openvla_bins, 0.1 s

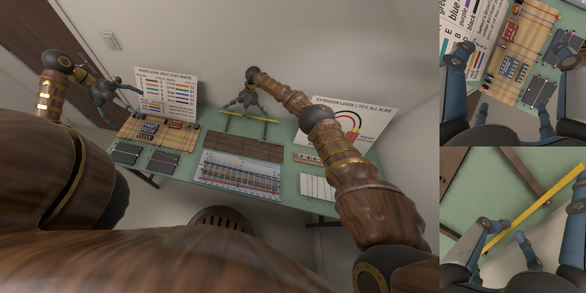R 172 -235 1012, -1 50 87, 24 -84 49, 19, tips 0 -19 179, 145 0 159, 0 19 179, -146 0 157. L -487 -200 774, 31 35 88, 79 42 -45, 195, tips 0 110 179, 110 0 179, 0 -110 179, -110 0 179. Base. Camera 1635, 0 -50 -87

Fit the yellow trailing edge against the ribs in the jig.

128 129 131 128 128 128 24 128 128 128 128 128 128 128 128 128 128 128 128 128 128 128 128 128 128 255 128 128 128 128 128 128 128 128 128 128 128 128 128 128 128
